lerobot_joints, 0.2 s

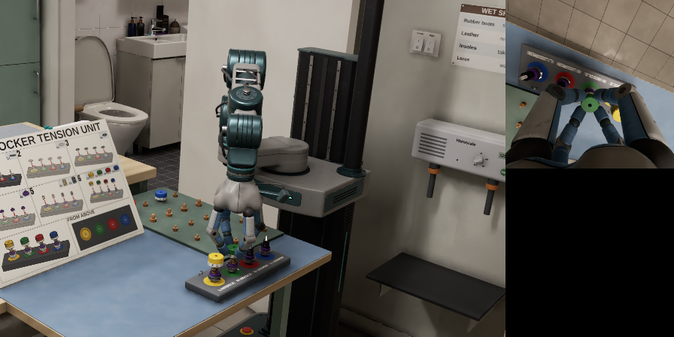R joints 21 -58 43 70 0 67 62, 599 234 84, 0 0 -100, 91 -41 0, 27, tips 0 -22 157, 23 0 157, 0 23 158, -23 0 158. Torso joints 586. Base. Camera 1753 1059 722, -78 -54 -31, -59 80 9
{"j1.pos": 20.6, "j2.pos": -57.8, "j3.pos": 43.2, "j4.pos": 69.7, "j5.pos": -0.3, "j6.pos": 67.3, "j7.pos": 61.9, "grip.pos": 17, "thumb_x.pos": 0.0, "thumb_y.pos": -22.2, "thumb_z.pos": 157.3, "index_x.pos": 22.8, "index_y.pos": 0.0, "index_z.pos": 156.8, "middle_x.pos": 0.0, "middle_y.pos": 23.5, "middle_z.pos": 157.6, "ring_x.pos": -23.0, "ring_y.pos": 0.0, "ring_z.pos": 157.5, "t1.pos": 585.8, "forward.pos": 0.0, "left.pos": 0.0, "turn_left.pos": 0.0}

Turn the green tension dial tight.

{"j1.pos": 19.7, "j2.pos": -56.4, "j3.pos": 42.9, "j4.pos": 70.1, "j5.pos": -0.4, "j6.pos": 67.2, "j7.pos": 90.0, "grip.pos": 7, "thumb_x.pos": 0.0, "thumb_y.pos": -16.6, "thumb_z.pos": 154.8, "index_x.pos": 15.5, "index_y.pos": 0.0, "index_z.pos": 153.7, "middle_x.pos": 0.0, "middle_y.pos": 14.2, "middle_z.pos": 154.1, "ring_x.pos": -13.9, "ring_y.pos": 0.0, "ring_z.pos": 153.7, "t1.pos": 585.4, "forward.pos": 0.0, "left.pos": 0.0, "turn_left.pos": 0.0}
